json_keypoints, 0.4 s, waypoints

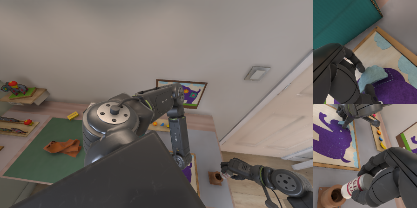R 419 -10 156, 0 0 -100, -30 95 0, 22, tips 13 21 105, 20 55 105, 5 56 106, -8 36 47, -18 35 43. L 206 210 15, 0 0 -100, 76 -65 0, 14, tips 14 -21 91, 14 -57 92, 5 -38 52, -8 -36 47, -18 -35 43. Base. Head 59 49. Camera 94 67 743, 34 56 -75, 86 -52 0
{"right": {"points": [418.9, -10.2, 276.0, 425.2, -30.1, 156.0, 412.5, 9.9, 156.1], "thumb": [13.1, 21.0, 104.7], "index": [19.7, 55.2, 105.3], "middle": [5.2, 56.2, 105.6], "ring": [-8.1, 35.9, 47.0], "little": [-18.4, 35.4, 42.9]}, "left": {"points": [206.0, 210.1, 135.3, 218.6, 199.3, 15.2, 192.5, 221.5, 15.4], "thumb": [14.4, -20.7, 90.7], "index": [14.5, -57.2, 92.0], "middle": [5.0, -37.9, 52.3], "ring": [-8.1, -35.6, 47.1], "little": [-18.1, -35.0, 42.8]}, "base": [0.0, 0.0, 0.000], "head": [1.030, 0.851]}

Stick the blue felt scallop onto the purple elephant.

{"right": {"points": [418.8, -10.3, 276.8, 422.9, -23.4, 156.7, 414.5, 3.7, 156.8], "thumb": [14.9, 30.0, 102.7], "index": [19.5, 52.1, 105.3], "middle": [5.3, 51.1, 104.0], "ring": [-8.2, 36.0, 46.8], "little": [-18.1, 35.4, 43.0]}, "left": {"points": [205.6, 210.2, 121.8, 212.7, 203.7, 1.8, 197.4, 216.6, 1.9], "thumb": [13.4, -24.7, 88.7], "index": [15.2, -53.0, 90.2], "middle": [5.0, -37.9, 52.2], "ring": [-8.1, -35.7, 46.9], "little": [-17.9, -35.0, 42.8]}, "base": [-0.2, 0.0, 0.000]}
